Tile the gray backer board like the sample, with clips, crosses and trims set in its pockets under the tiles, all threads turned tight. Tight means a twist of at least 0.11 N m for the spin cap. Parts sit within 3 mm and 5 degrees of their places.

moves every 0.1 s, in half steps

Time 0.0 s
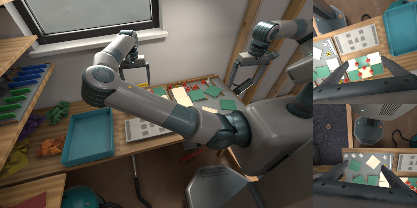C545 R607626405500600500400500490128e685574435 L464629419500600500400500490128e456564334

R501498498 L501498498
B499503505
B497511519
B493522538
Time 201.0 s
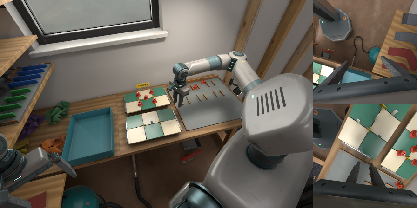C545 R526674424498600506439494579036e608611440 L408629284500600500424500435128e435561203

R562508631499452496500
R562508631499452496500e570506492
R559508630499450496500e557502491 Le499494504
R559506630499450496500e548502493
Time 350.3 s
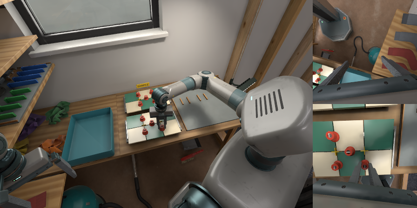C545 R498690387500600500600500494027e568636433 L407629284500600500424500435128e435562204

R502500500500626500500
R502498500500582500500e498502499
hold
hold
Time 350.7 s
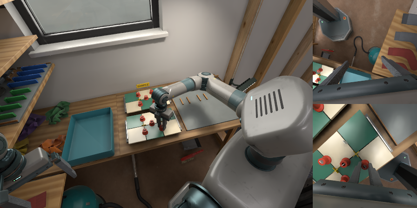C545 R498690387500600500581500442027e568637432 L407629284500600500424500435128e435562204

hold
hold
R502498500500500502510
R502498500500500502508
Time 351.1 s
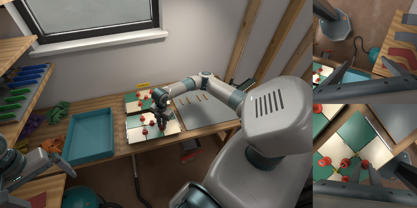C545 R498690387500600500581500441032e568637433 L407629284500600500424500435128e435562204

hold
R504500499500500500500
R502500500500492500500
R502500500500458500500
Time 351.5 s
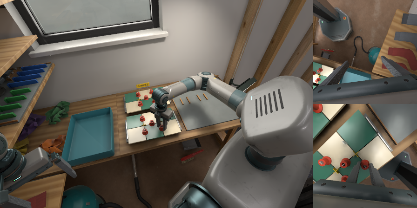C545 R498690387500600500582500443035e568637433 L407629284500600500424500435128e435562203

R502498500500418500500
R502498500500386500500
R504498499500372500500
R502498500500366500500
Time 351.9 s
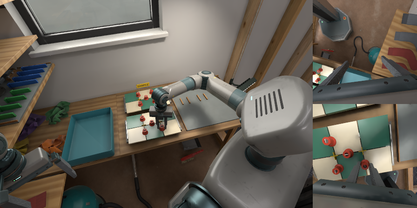C545 R498690387500600500600500499035e568635433 L407629284500600500424500435128e435562204

R502498500500364500500
R502498500500364500500
R504498499500364502500
R504498499500366502500
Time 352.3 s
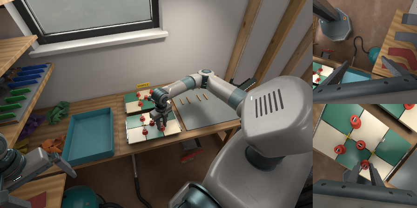C545 R498690387500600500574500568035e568633433 L407629284500600500424500435128e435562204

R504498499500366502500
R502498500500364500500
R502498501500364500500e500484502
R502498501500364500500
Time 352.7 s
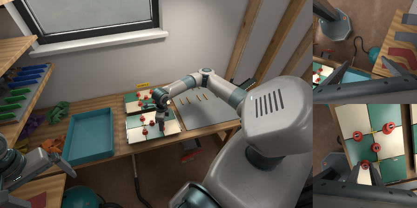C545 R498690387500600500508500600035e568631434 L407629284500600500424500435128e435562204

R502498501500366500500
R502500500500364500500
R502500500500364500500
R502498500500364500500
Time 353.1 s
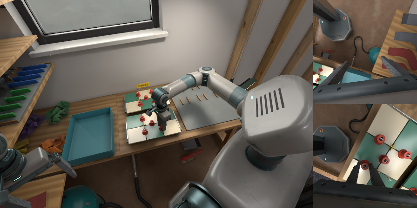C545 R498690387500600500445500583035e568629434 L408629284500600500424500435128e435561203

R502498500500372500500
R502498500500406500500
hold
hold
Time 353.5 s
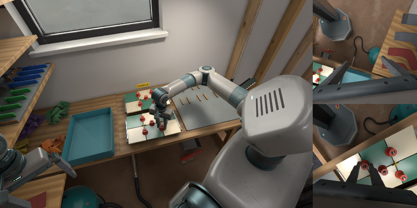C545 R498690387500600500408500539035e568628434 L407629284500600500424500435128e435561203

R504498499500494502489
hold
hold
hold
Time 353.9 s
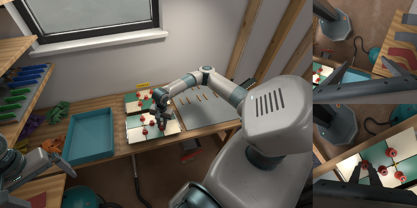C545 R498690387499600500407499537027e568628434 L407629284500600500424500435128e435561203

R502498500500508500496
R502498500500542500500e498496500
R502498500500584500500
R502498500500616500500
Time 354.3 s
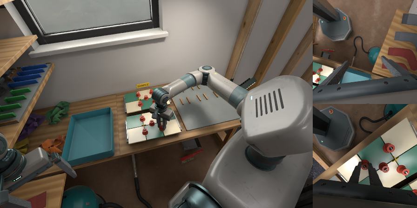C545 R498690387500600500420499560027e568628434 L407629284500600500424500435128e435562203

R502498500498630500500
R502498500498634500500
R502498500498634500500
R502498500500634500500
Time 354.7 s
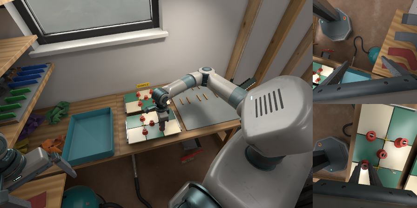C545 R498690387500600500481500598027e568630434 L407629284500600500424500435128e435562203

R504498499500634500500
R504498499500636500500
R504498499500636500500
R502498500500636500500
